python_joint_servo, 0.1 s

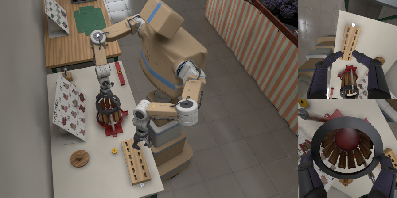R joints 90 4 -117 85 -63 2 51, 379 -104 182, 0 0 -100, -51 86 0, 126, tips 0 -88 137, 0 86 138. L joints 114 48 -119 106 -75 12 -33, 377 353 311, 0 0 -100, 100 1 0, 24, tips 0 20 146, 0 -20 147. Torso joints 657. Base. Camera 713 952 1537, -34 -54 -77, -86 52 1
right.servo_j([1.572, 0.070, -2.042, 1.480, -1.100, 0.036, 0.890])
right.gripper.move(0.126)
right.move_thumb(0.000, -0.088, 0.137)
right.move_index(0.000, 0.086, 0.138)
left.servo_j([1.985, 0.838, -2.084, 1.858, -1.301, 0.201, -0.584])
left.gripper.move(0.024)
left.move_thumb(0.000, 0.020, 0.146)
left.move_index(0.000, -0.020, 0.147)
torso.move(0.657)
base.move(0.000, 0.000, 0.000)

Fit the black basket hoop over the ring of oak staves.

right.servo_j([1.574, 0.078, -2.041, 1.489, -1.100, 0.034, 0.890])
right.move_thumb(0.000, -0.056, 0.147)
right.move_index(0.000, 0.034, 0.149)
base.move(0.000, 0.000, 0.001)
